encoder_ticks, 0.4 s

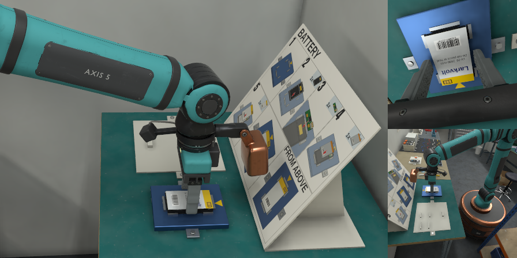R joints 9 4 109 0 68 14, 661 -96 35, -1 0 -100, 39 92 0, 61. Camera 212 -779 716, 46 70 -54, 86 -50 7
2152,2090,3288,2050,2817,2203,61

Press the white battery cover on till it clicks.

2152,2088,3283,2050,2825,2203,61
